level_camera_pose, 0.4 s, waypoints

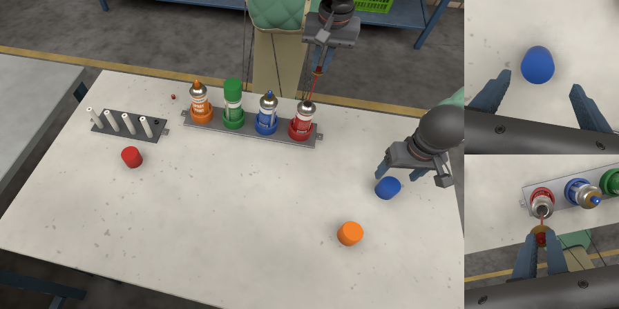R 201 482 553, 0 100 0, -97 0 24, 13. L 412 672 347, 0 100 0, -100 0 9, 78. Base. Camera 764, -2 85 53, 100 3 0
R550620388500600500403500524013 L603668337500600500400500509078 B500500500

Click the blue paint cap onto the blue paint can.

R550620388500600500403500524000 L605668336500600500400500509078
